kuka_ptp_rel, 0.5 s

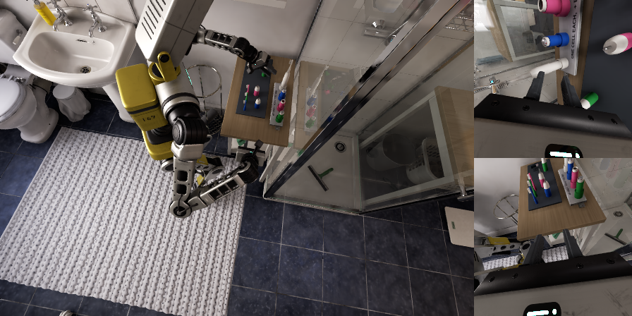R joints -31 31 38 139 -88 81 -47, 288 -247 136, 44 69 -58, 84 -54 0, 39. L joints 46 40 -54 110 -143 57 -78, 544 96 127, 68 -40 -62, -36 56 -75, 34. Torso joints 380. Base. Camera 42 -573 973, 18 32 -93, 93 -37 5

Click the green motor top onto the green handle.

L: PTP_REL {A1 -8.59, A2 -1.90, A3 11.30, A4 3.54, A5 -4.75, A6 8.43, A7 32.22}
